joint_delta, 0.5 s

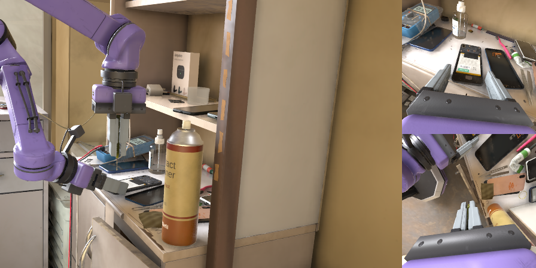R joints 156 1 16 91 14 -79 139, 519 -151 148, 0 0 -100, 99 -16 0, 7. L joints 119 -3 47 104 23 95 107, 569 26 18, 88 26 -41, 28 -96 0, 80. Torso joints 483. Camera 237 -937 350, 50 84 -19, 86 -50 7

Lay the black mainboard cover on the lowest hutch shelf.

R501498498500502501503493 L518512512507512498484500
